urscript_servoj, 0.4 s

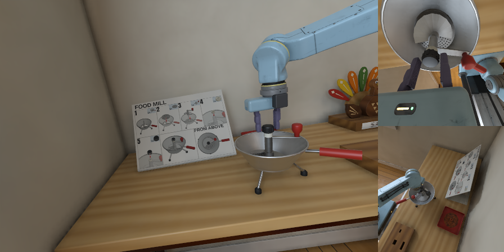R joints 6 33 68 91 -59 92 -142, 450 298 167, 1 0 -100, 0 -100 0, 42. Torso joints 416. Camera -30 531 338, 96 3 -26, -2 -99 -17
servoj([0.1044, 0.5823, 1.1825, 1.5838, -1.0307, 1.6065, -2.4771])
rq_move(107)
set_torso([0.416])

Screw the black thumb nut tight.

servoj([0.1396, 0.7040, 1.3452, 1.5511, -1.2187, 1.7211, -2.8998])
